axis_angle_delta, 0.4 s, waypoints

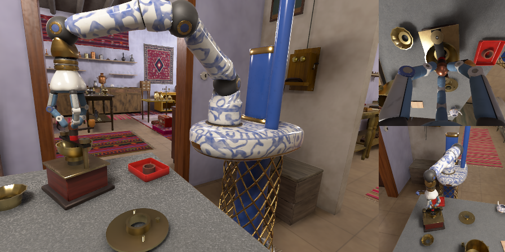R 626 -31 1008, -1 2 -100, -95 30 1, 26, tips 0 -20 146, 17 11 145, -20 10 146. Base. Camera 641 644 1140, -52 -83 -22, -85 53 4

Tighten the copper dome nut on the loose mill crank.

position: 0.0 0.0 -0.1; rotation: 0.01 -0.03 1.00 14.6; gripper: 3.6; thumb: 0.0 -0.5 0.0; index: 0.5 0.2 0.1; middle: -0.3 0.3 0.0
base: 0.0 0.0 0.0
